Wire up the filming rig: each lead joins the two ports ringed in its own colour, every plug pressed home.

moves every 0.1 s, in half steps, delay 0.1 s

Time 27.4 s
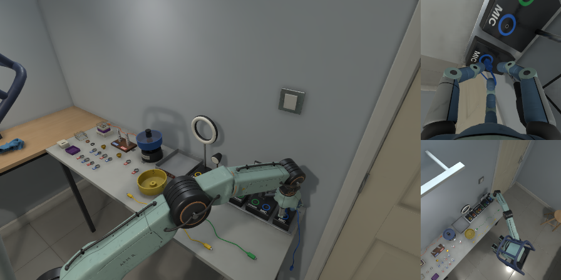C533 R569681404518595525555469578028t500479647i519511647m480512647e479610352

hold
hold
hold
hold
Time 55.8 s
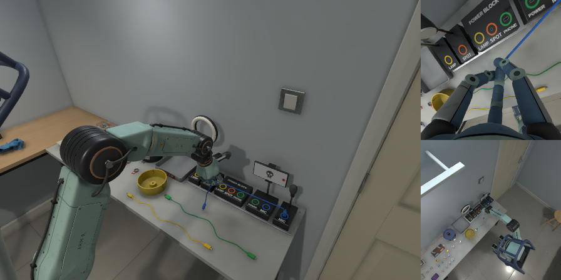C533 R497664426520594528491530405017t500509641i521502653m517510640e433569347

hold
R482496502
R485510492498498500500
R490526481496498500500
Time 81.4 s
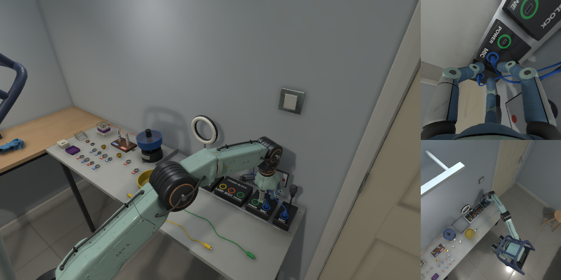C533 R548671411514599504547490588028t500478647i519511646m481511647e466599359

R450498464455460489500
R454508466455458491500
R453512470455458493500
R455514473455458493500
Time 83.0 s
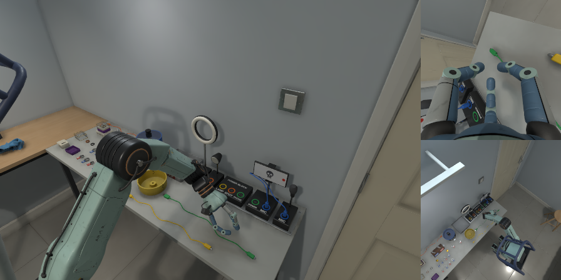C533 R515682383559561447454579541028t500478647i519511646m481511647e442584364

hold
hold
hold
R514506487
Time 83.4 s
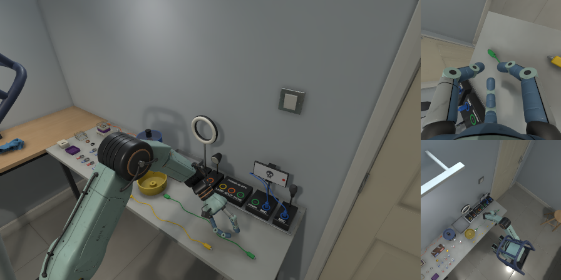C533 R515684382559561447454579541028t500478647i519511646m481511647e443584365

R527510475
R536518466500498500500
R538528464500496500500
R531540471500496500500
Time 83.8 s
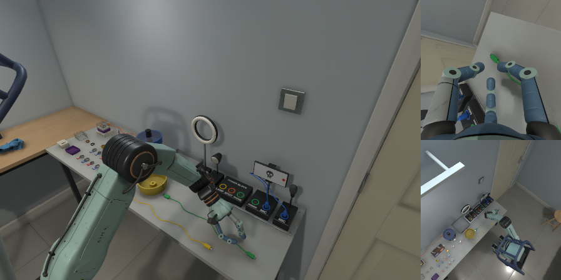C533 R522688376559561448454579540028t500478647i519511646m481511647e447585363

R520548480500496500500
R511544489
R505532494
R500518498
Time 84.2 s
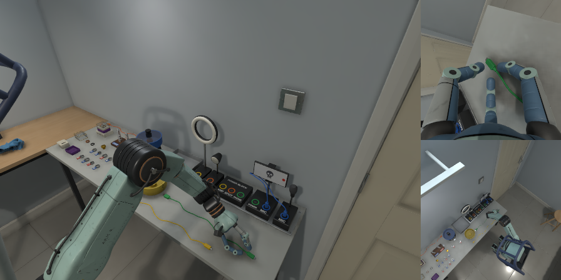C533 R525697373560561449453579540028t500478647i519511646m481511647e451590365

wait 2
Ri501502501
R500502500t500506500i496500501m504500501
R500508500i496499501m504499501
R500514500t500506500i495499500m505499500
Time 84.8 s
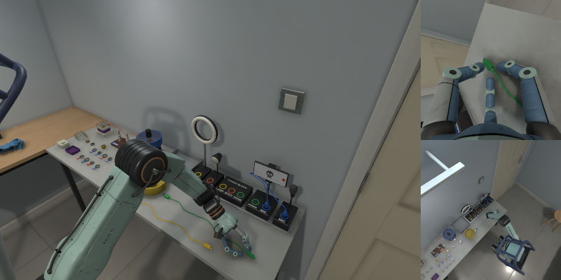C533 R525698373560561449453579540026t500479647i519509646m481509646e451590365

R500516500t500506500i495499500m505499500
R500514500t500506500i495501501m505501501
R500512500t500506500i495502501m505502501
R500512498t500506499i495503501m505503501
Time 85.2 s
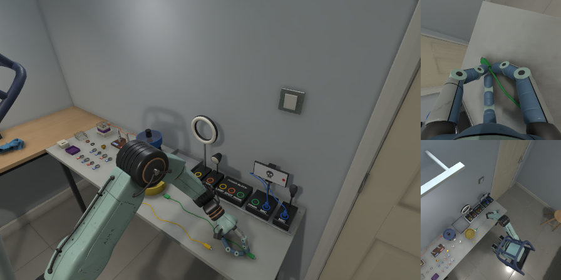C533 R525699373561561449453579540009t500488647i512501645m487501646e451591366

Rt500506500i495503501m506503501
Rt500501499i495503501
Ri495503501m506503501
Ri494502500m506502500
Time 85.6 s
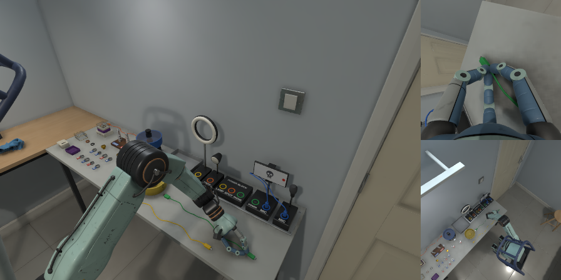C533 R524700373561561449453579539004t500490648i509499646m490500646e452592366

R502508498i494503501m506503501
Ri493503500m507502500
R502506498t500503499i492502500m507502500
R502504498t500506497i492502497m507502497
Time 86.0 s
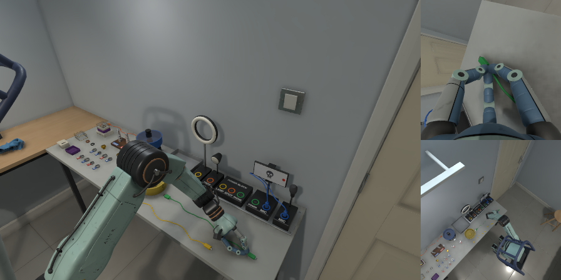C533 R524700373561561449453579539003t500487648i508498647m493498647e452592366

R502500498t500512495i486499493m514499493
R502498498t500517492i480495488m520495488
R500494498t500517491i479494487m521494487
R500488500t500509495i485496491m515496491
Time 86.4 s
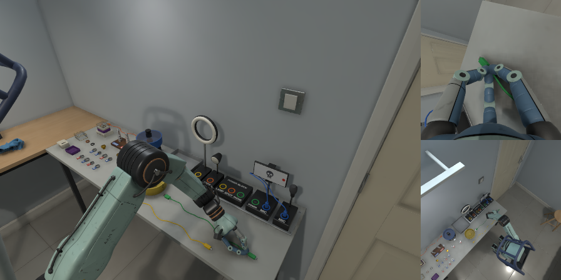C533 R525699373560561449453579540000t500492646i506499647m494499647e452591366

R500480500t500505498i490498495m510497495
R500472500t500506497i488496494m511496494
R500464500i487495493m512495493
R500462500t500508496i486494492m514494492
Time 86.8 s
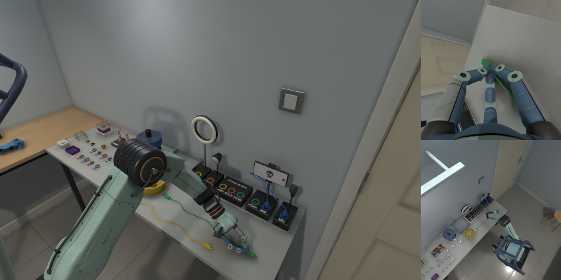C533 R525695373560562449453579540000t500492647i507501648m494502648e450589364

R500474500t500509495i484493491m515493491
Rt500510495i483493490m516492490
Rt500511494i482492489m517492489
Rt500512494i482491488m518491488
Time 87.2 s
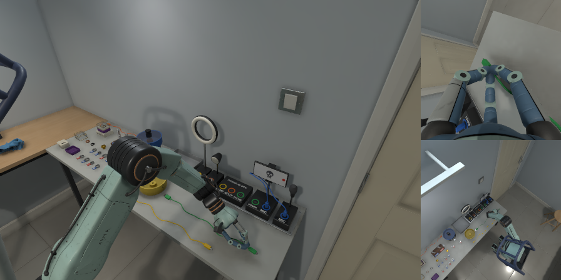C533 R525690373560562449453579540000t500492647i506501648m494502648e448586362

Rt500512493i480491487m519491487
R500486502t500513492i480490486m520490486
R502464504
R505450513512508497500t500513493
R507446525531522495500
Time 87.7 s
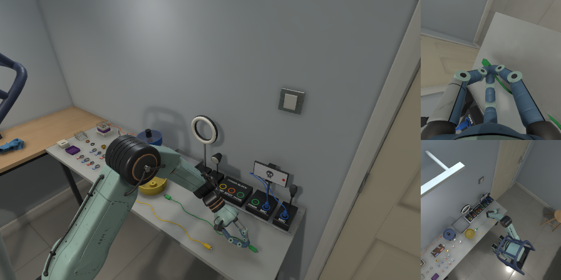C533 R525685374560562450453578541000t500493646i506501648m494502648e446583360

R512450534543532497500
R517456540549538498500
R517466542550538500500
R517470544550538502500
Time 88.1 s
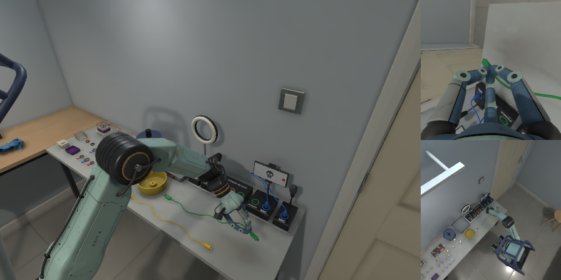C533 R528675382550576458470561573000t500492646i506501648m494502648e445579356

R516474540550538504500
R516478540550538504500
R517478540550540506500
R516478540549540510500
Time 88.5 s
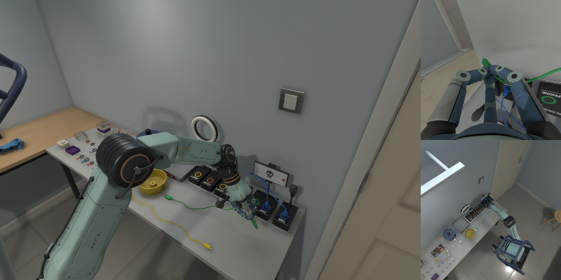C533 R531670391539589476495528596000t500492646i506501648m494502648e447579353

R516478540549538510500
R517478540549538510500
R517478542549538514500
R517480544549538516500
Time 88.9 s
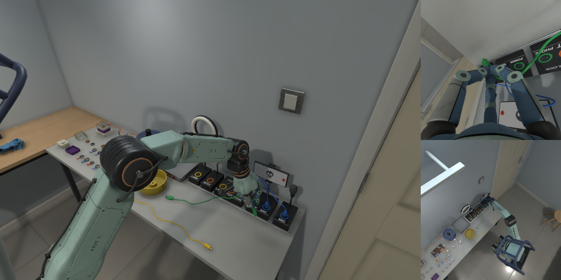C533 R534666401528596501523492597000t500492646i506501648m494502648e450579351

R521482549549538516500
R522486555548536518500
R525502559544532519500
R529520560536526518500
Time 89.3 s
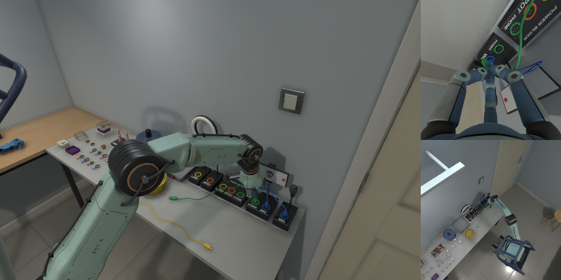C533 R538662412521595525549468581000t500492646i506501648m494502648e454581350

R525532549525518513500
R516536532
R508528515
hold
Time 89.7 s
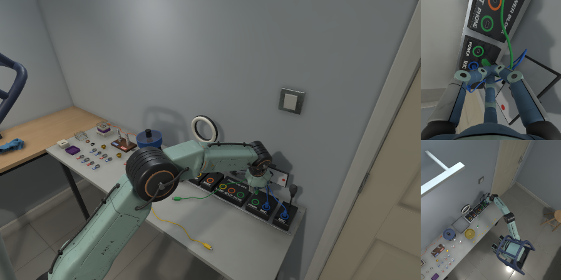C533 R543668422517590539563460566000t500492646i506501648m494502648e461589353

hold
R498500500
hold
R498502500502502500500
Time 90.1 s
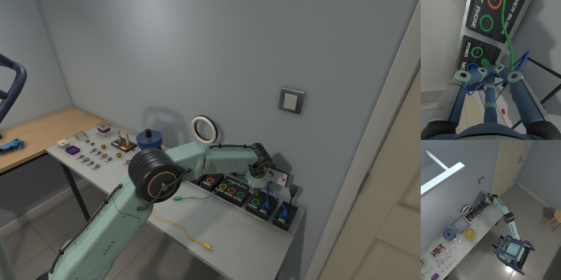C533 R543669423517590540562459567000t500492646i506501648m494502648e462589353

R496502500502508496500
R494502497503514494500
R492502497503516494500
R492502497503512494500
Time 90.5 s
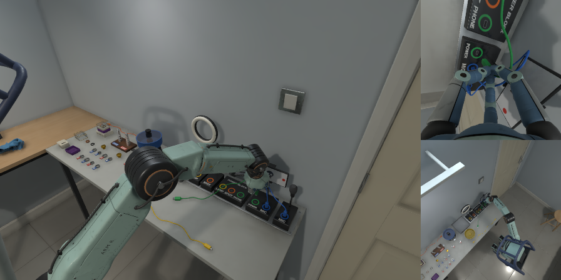C533 R542670423521589540565457562000t500492646i506501648m494502648e459587353

R496500500500506496500
hold
hold
hold
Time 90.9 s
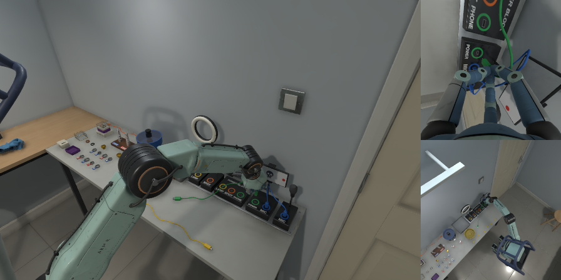C533 R542670423526588539567454558000t500492646i506501648m494502648e457585352

R500518500
R500534500
R500538500500498500500
R500534500
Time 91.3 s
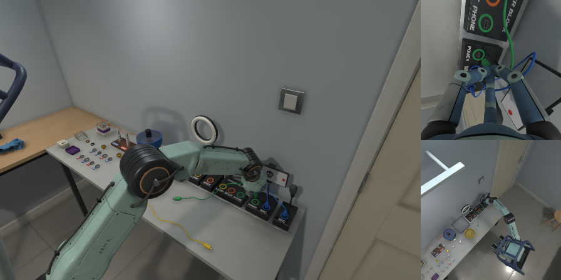C533 R542674423526588540567454558000t500492646i506501648m494502648e458587353

R500524500
R500510500
R498504500
R500504500
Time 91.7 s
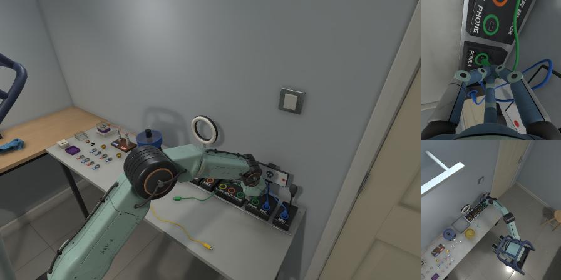C533 R542679423525588540567454559000t500492646i506501648m494502648e459588354

hold
hold
hold
R500502500
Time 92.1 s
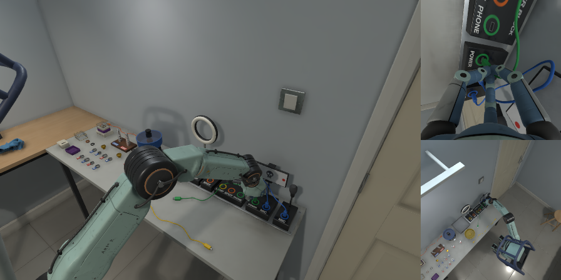C533 R542679423525588540567454559000t500492646i506501648m494502648e459588354

R500504500
hold
hold
R500498500
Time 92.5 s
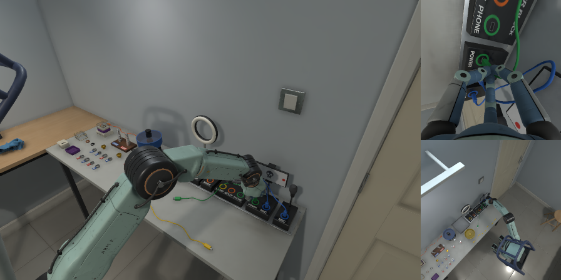C533 R542679423525588540567454559000t500493646i506501648m494502648e459588354

R500496500
R500496500
R502496498
R502500498
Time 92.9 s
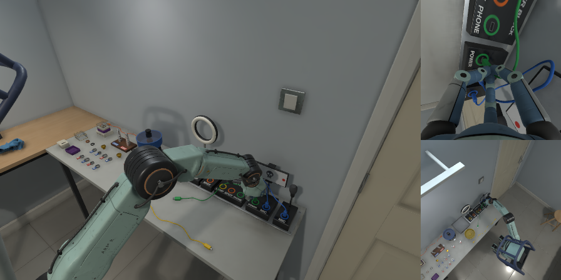C533 R542679423525588540567454559000t500492646i506501648m494502648e459588354

R500504500
R500504500
R500504500
R500504500
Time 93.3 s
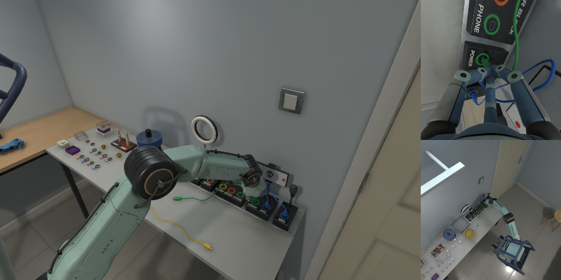C533 R542679422525588540567454559000t500492646i506501648m494502648e459588354

hold
hold
R500498500
R500496500
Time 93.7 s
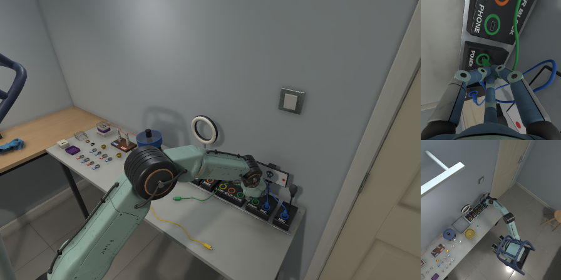C533 R542679422525588540567454559000t500493646i506501648m494502648e459588354

R500496502
hold
R500500500
R500502500
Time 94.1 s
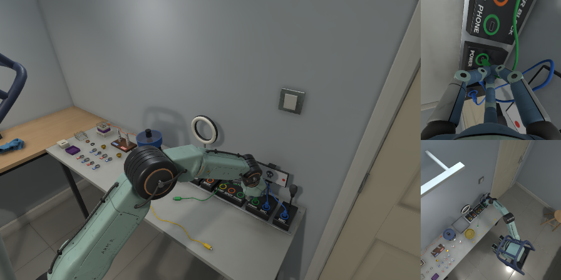C533 R542679423525588540567454559000t500492646i506501648m494502648e459588354

R500504500
R500506500
hold
hold
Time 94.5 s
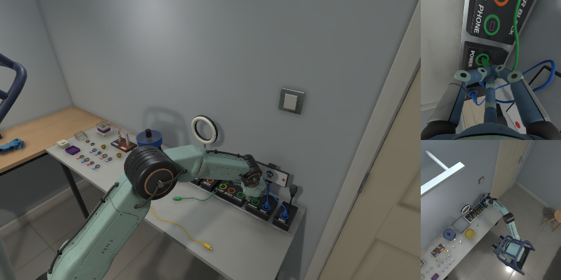C533 R542679423525588540567454559000t500493646i506501648m494502648e460588354

hold
R500498500
R500496500
R500496500500510502500
R500496500502520504500
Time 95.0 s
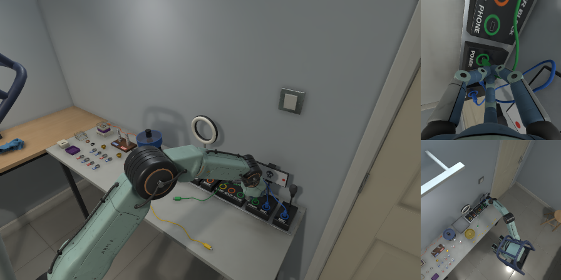C533 R542679422525588540567454559000t500492646i506501648m494502648e459588354

R500496502502524504500
R502498500501524506500
R502500500503524506500
R502502500504522504500
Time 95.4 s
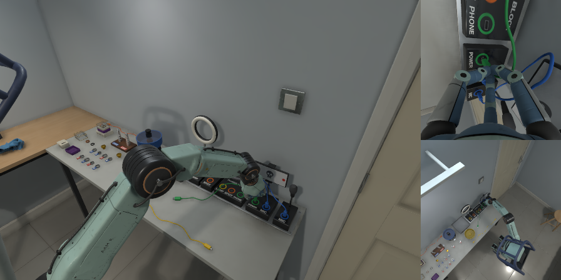C533 R542679422528589536579457545000t500492646i506501648m494502648e458588355

R500502500502514502500
R500504500
R500504500
R500506500
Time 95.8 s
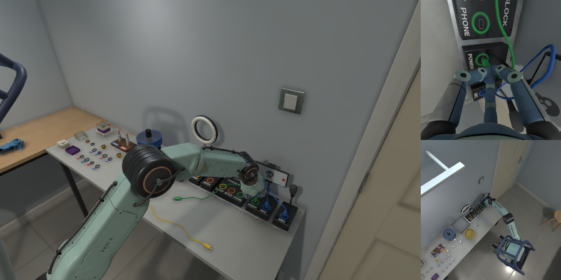C533 R542679422530589534583458537000t500493646i506501648m494502648e458588355

hold
hold
hold
R502504502491498509500
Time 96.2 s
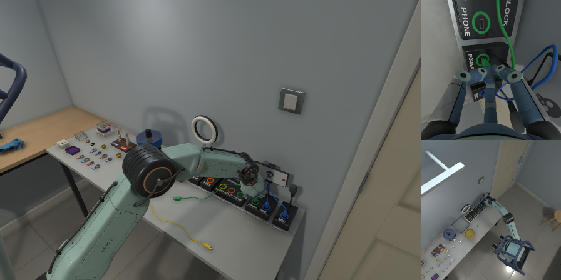C533 R542679422530589534583458537000t500493646i506501648m494502648e458588355

R502506502484498516500
R504508504482500518500
R504508504482500518500t500510495i484492490m516492490
R502510504482498518500t500505497i489496494m511495494
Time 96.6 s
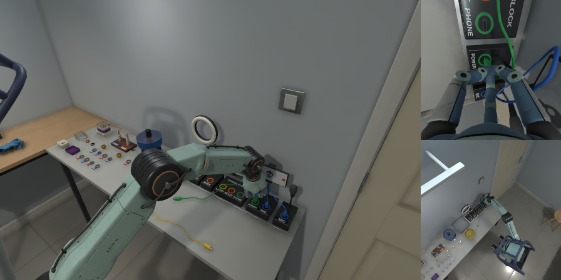C533 R543679423521595525586471541000t500493646i506502648m494502648e462593358

R502514502484498516500m510495494
R500518502489500511500i489495494
R500520500
R498524500
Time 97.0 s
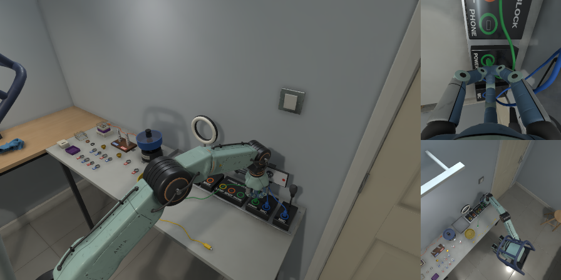C533 R543680423512598516588482544000t500492646i506502648m494503648e467602362

R500524500
R500528500
R500532500
R500532500
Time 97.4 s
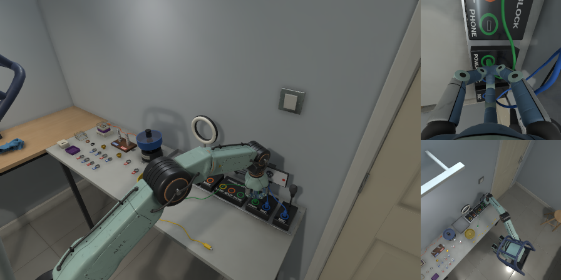C533 R543681423513598516588481544000t500492646i506502647m494502647e467602362

Rm510495495
hold
Ri489496495
R502530500498500504500
R502522500
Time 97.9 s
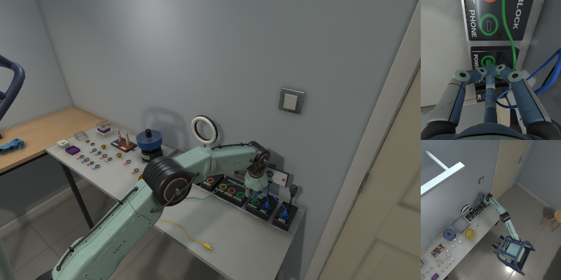C533 R543681423513598516588481544000t500492646i507502647m494502647e467602362

R500516498
R502510498t500502499i494499497m505498497
R502506500t500494500i503504499m495504499
R502506500t500489500i510508499m489507499
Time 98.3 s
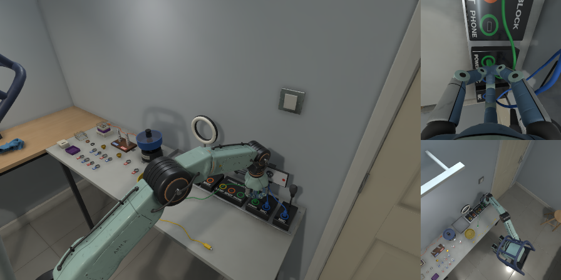C533 R542681423512598516588483544000t500491646i507502647m494502647e467603362

R502504500t500490500i511508499m488508500
R502498498i511509501
R500494498i508507501m496503501
R498492498
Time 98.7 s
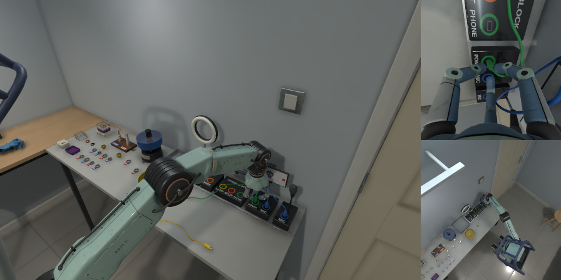C533 R543681423511598515588483544021t500481646i516509646m484509646e467603362

R498490498
hold
Ri500501500
hold
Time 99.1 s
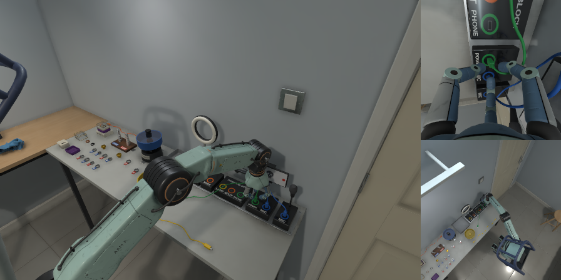C533 R542679422511598515588483544026t500480646i520512646m482510647e467602361

Ri499500500
R498496500t500495500i503502500m496502500
R496478498
R491454495
R479430494504506504500
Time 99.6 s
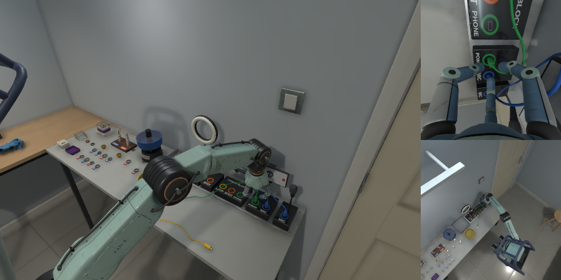C533 R542678422511598515588483544031t500477646i521513646m480512647e466601361

R462418498507512513500i500499500
R437424507507516523500i499499500
R411442518506520533500
R396464526501520542500i499499500
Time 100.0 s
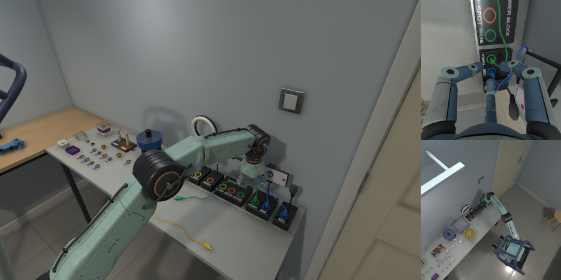C533 R533662422504598519593490536034t500476646i523513646m478512647e462593358

R388480529498520552500
R388496531493518558500
R390508530487516559500
R390524530483512560500
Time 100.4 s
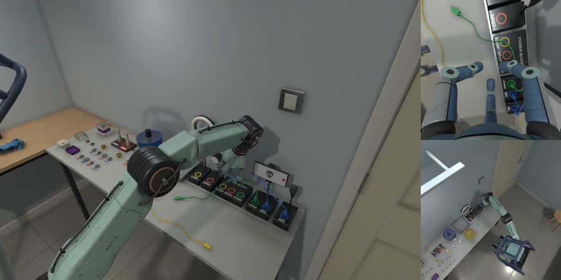C533 R509656428473594519595523522033t500476646i522512646m478512647e460593360

R396542528479508562500
R410568526475504560500
R425590522474500553500
R440596517477498540500
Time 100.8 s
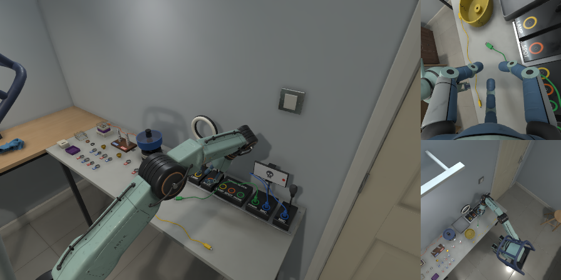C533 R486664434436576509577563508033t500476646i522512646m478512647e463606369

R454584511485498526500
R469564505492500513500
R480546502
R490522501
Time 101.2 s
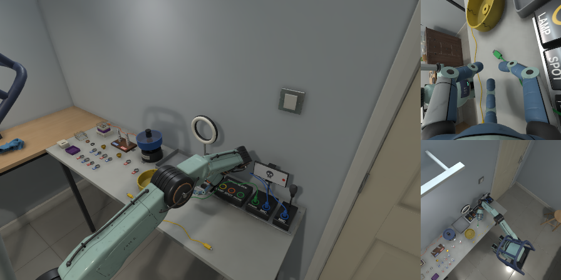C533 R475682436421561500561579500033t500476646i522512646m478512647e466621376

R498506500
hold
hold
R484504502500498500500
